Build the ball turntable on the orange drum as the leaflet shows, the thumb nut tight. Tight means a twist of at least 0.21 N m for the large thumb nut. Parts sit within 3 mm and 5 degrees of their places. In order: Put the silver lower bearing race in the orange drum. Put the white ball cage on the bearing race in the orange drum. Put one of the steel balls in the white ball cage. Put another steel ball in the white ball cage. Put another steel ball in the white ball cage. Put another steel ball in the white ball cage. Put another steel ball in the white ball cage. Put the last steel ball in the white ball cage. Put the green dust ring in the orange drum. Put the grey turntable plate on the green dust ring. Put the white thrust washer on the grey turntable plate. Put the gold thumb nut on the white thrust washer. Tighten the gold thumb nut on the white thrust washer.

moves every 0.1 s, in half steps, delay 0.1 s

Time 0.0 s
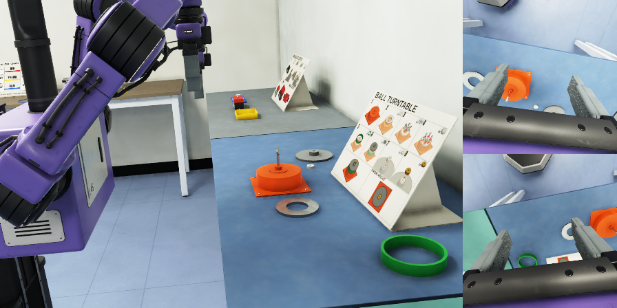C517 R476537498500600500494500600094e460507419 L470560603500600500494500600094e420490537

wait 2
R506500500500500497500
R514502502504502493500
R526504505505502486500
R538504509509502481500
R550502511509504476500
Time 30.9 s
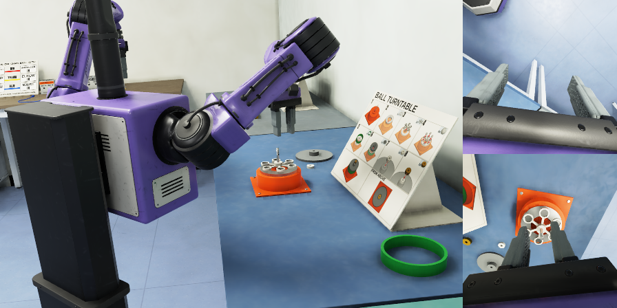C517 R532586567500600501409501459034e539519487 L396549665500600499448501585094e400497580

R540526373e526538376 L584538557501546499500
R535544384e524552390 L586552534503546500500
R525554416e519550422 L586560502503544500500
R514552447e513538457 L583564474501544499500
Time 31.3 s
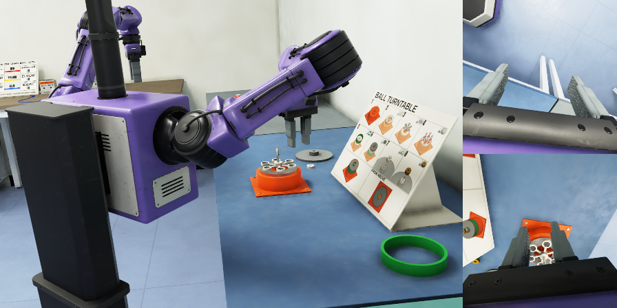C517 R539591546500600501409501459034e543524464 L409555675499600499473501596094e402504591

R506536476 L572564450501544499500
R503518491497500500500 L562566437501546499500
L552564428501546499500
L547560421500546500500
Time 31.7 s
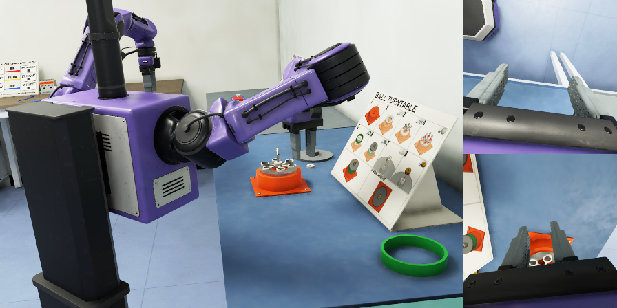C517 R541596542500600500409500459034e545529459 L422567667500600500500500600094e409503585

R499500499 L543556414500544500500
L540554411500544500500
L536554410499544499500
L533554410499546499500
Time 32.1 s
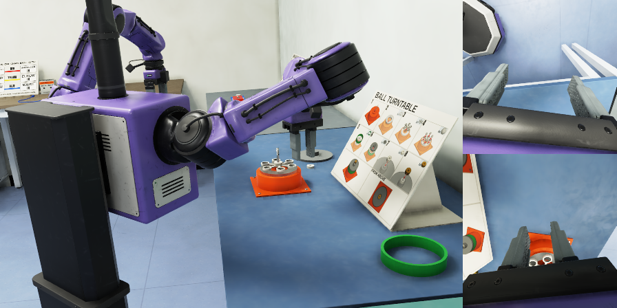C517 R541596542500600500409500459034e545529459 L430577652500600501527499596094e413498574

L530554407499546499500
L529554406500544500500
L526556403499538501500e487484455
L524558405499532501500e485486461
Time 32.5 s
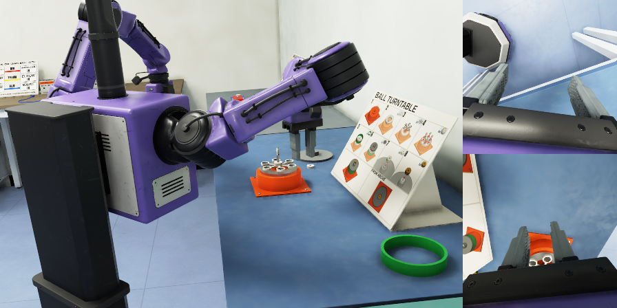C517 R541596542500600500409500459034e545529459 L435587636500600500552499585094e413495564

L518554423499520499500
L511544450499510499500e493496490
L505528477e494498503
hold
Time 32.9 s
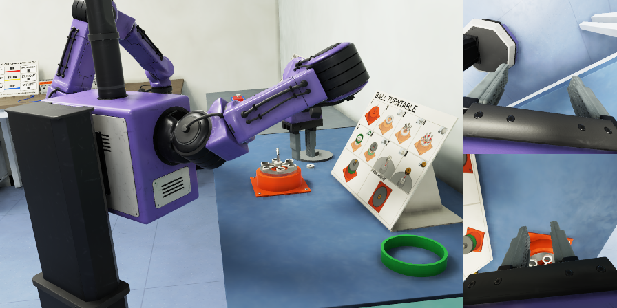C517 R541596542500600500409500459034e545529459 L439596623500600500562500579094e411493559

L501504499500500500500
L499500499
hold
hold
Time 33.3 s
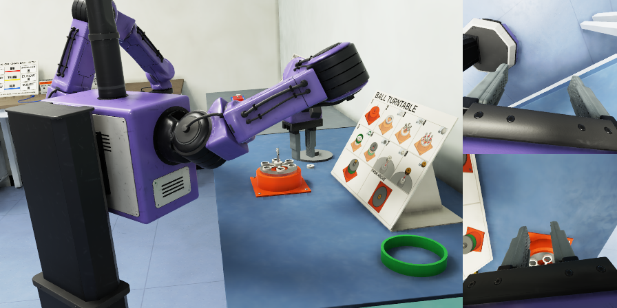C517 R541596542500600500409500459034e545529459 L439597623500600500562500579094e411493560

B500500506
B500500518
L499500501 B500500533
R497500503 B500500546
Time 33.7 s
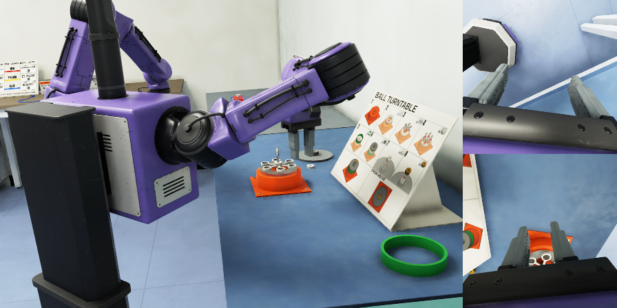C517 R540596545500600500410500457034e546529461 L435596623500600500560500580094e410493559

B500500558
R497500503 L496500502 B500500567
B500500575
R499500501500498500500 B500500579
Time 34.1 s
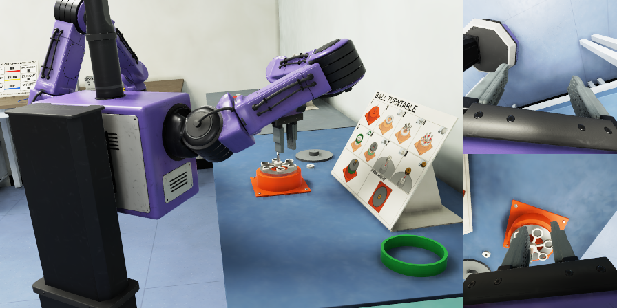C517 R530597564500600500418500442034e550529480 L414597624500600500546500589094e400493557

B500500583
L499500499 B500500583
B500500581
B500500575
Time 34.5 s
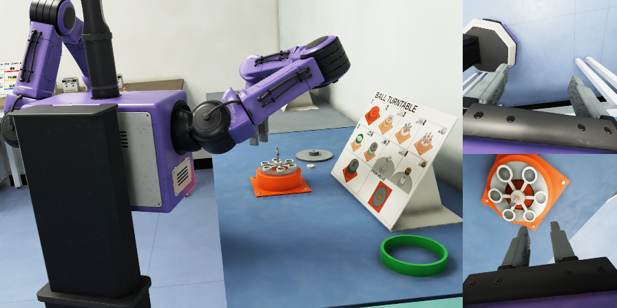C517 R511597587500600500434500425034e550529510 L385597618500600500524500597094e387493551

B500500568
B501500559
B501500548
L501500501 B500500535
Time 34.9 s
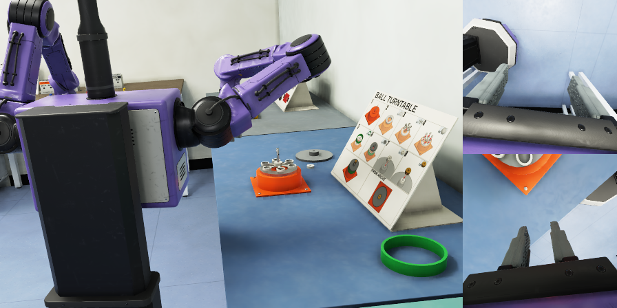C517 R493596602500600500449500414034e545529534 L363596610500600500506500600094e377493543

R503500500 B500500521
R503498497500502500500 L503498500
R506498497 L506498500 B506500501
L504500501 B515500500
